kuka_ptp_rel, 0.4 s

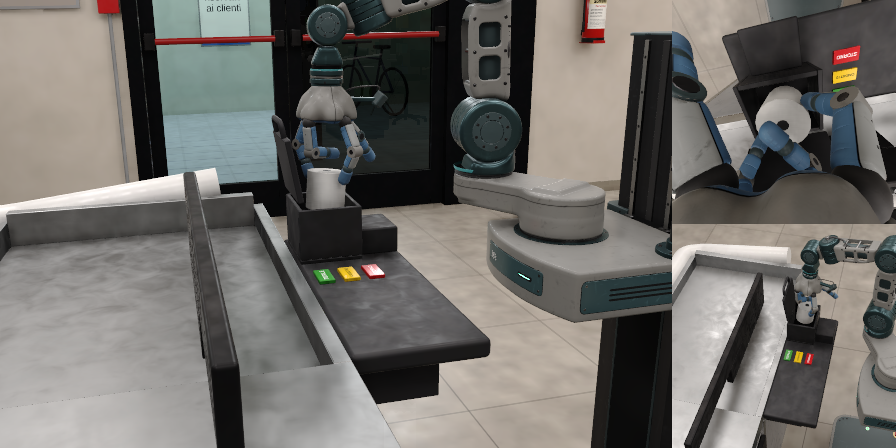R joints 62 -49 -6 119 -4 65 -43, 429 -199 197, 4 2 -100, 83 56 4, 85, tips 0 -125 136, 42 0 157, 0 -21 116, -43 0 157. Torso joints 575. Camera 700 1030 463, -22 -94 -28, -97 23 -2

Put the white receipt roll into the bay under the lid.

PTP_REL {A1 1.88, A2 -3.00, A3 4.93, A4 3.13, A5 1.03, A6 -7.84, A7 0.03}
